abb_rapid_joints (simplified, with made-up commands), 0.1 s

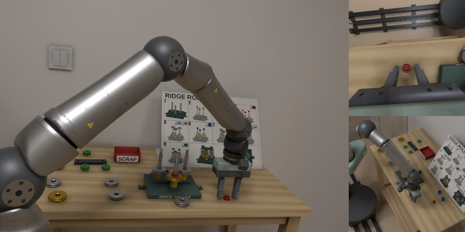R joints 17 48 0 80 0 52 -63, 627 -178 854, 0 0 -100, -72 69 0, 40. Torso joints 493. Base. Camera -213 -494 1319, 81 53 -25, 57 -81 12
MoveAbsJ [16.6,47.8,-0.4,80.4,0.5,51.6,-63.4], v10, fine, tool0;
g_MoveTo 39.7;
Set_torso [493.1];
Set_base [0.0,0.0,0.0];

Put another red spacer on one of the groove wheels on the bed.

g_MoveTo 9.7;
Set_base [0.1,0.0,0.0];
